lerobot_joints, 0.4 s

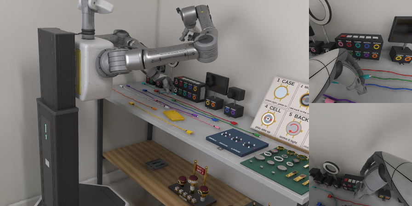R joints 88 63 -51 96 -94 68 -107, 643 -78 390, 4 58 -81, 100 -7 0, 14, tips 16 30 122, 18 72 123, 7 47 80, -11 44 71. L joints 86 38 -85 111 -142 74 -40, 605 -40 65, 23 -50 -84, -91 -42 0, 1, tips 17 -35 122, 20 -55 124, 7 -49 68, -11 -46 61. Torso joints 635. Base. Camera -730 -1476 655, 61 73 -32, 78 -62 6
{"right_j1.pos": 88.0, "right_j2.pos": 62.9, "right_j3.pos": -50.8, "right_j4.pos": 95.9, "right_j5.pos": -94.4, "right_j6.pos": 67.8, "right_j7.pos": -107.1, "right_grip.pos": 13, "right_thumb_x.pos": 16.3, "right_thumb_y.pos": 29.6, "right_thumb_z.pos": 121.7, "right_index_x.pos": 17.9, "right_index_y.pos": 72.3, "right_index_z.pos": 123.3, "right_middle_x.pos": 6.7, "right_middle_y.pos": 47.1, "right_middle_z.pos": 80.1, "right_ring_x.pos": -10.8, "right_ring_y.pos": 43.7, "right_ring_z.pos": 71.2, "left_j1.pos": 85.6, "left_j2.pos": 37.7, "left_j3.pos": -84.7, "left_j4.pos": 110.9, "left_j5.pos": -142.3, "left_j6.pos": 73.6, "left_j7.pos": -40.4, "left_grip.pos": 1, "left_thumb_x.pos": 17.0, "left_thumb_y.pos": -34.6, "left_thumb_z.pos": 122.4, "left_index_x.pos": 19.9, "left_index_y.pos": -55.0, "left_index_z.pos": 124.0, "left_middle_x.pos": 6.9, "left_middle_y.pos": -48.8, "left_middle_z.pos": 68.1, "left_ring_x.pos": -10.9, "left_ring_y.pos": -46.2, "left_ring_z.pos": 60.8, "t1.pos": 635.0, "forward.pos": 0.0, "left.pos": 0.0, "turn_left.pos": 0.0}

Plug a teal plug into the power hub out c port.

{"right_j1.pos": 87.9, "right_j2.pos": 62.9, "right_j3.pos": -50.8, "right_j4.pos": 95.9, "right_j5.pos": -94.4, "right_j6.pos": 67.8, "right_j7.pos": -107.1, "right_grip.pos": 13, "right_thumb_x.pos": 16.7, "right_thumb_y.pos": 29.4, "right_thumb_z.pos": 121.8, "right_index_x.pos": 17.9, "right_index_y.pos": 72.5, "right_index_z.pos": 123.4, "right_middle_x.pos": 6.7, "right_middle_y.pos": 46.6, "right_middle_z.pos": 80.4, "right_ring_x.pos": -10.8, "right_ring_y.pos": 43.9, "right_ring_z.pos": 71.1, "left_j1.pos": 86.0, "left_j2.pos": 31.9, "left_j3.pos": -83.3, "left_j4.pos": 105.6, "left_j5.pos": -139.4, "left_j6.pos": 88.4, "left_j7.pos": -31.2, "left_grip.pos": 0, "left_thumb_x.pos": 21.0, "left_thumb_y.pos": -69.2, "left_thumb_z.pos": 103.3, "left_index_x.pos": 27.9, "left_index_y.pos": -23.6, "left_index_z.pos": 94.9, "left_middle_x.pos": 6.8, "left_middle_y.pos": -48.8, "left_middle_z.pos": 68.5, "left_ring_x.pos": -10.9, "left_ring_y.pos": -46.6, "left_ring_z.pos": 60.3, "t1.pos": 635.0, "forward.pos": -0.1, "left.pos": 0.0, "turn_left.pos": 0.0}
